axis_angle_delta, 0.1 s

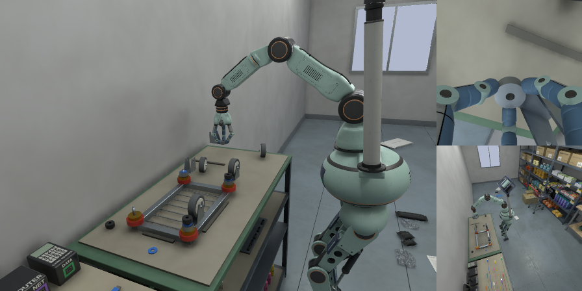R 576 -36 117, -1 0 -100, 98 -19 -1, 30, tips 0 -22 145, 20 12 146, -20 12 146. Base. Camera 18 1272 607, 39 -86 -34, -92 -40 -4

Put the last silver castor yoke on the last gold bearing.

position: 1.0 0.1 1.1; rotation: -0.01 -0.03 -1.00 17.2; gripper: 1.5; thumb: 0.0 1.6 -0.7; index: -2.3 -1.3 -1.3; middle: 2.3 -1.1 -1.3
base: 0.0 0.0 0.0
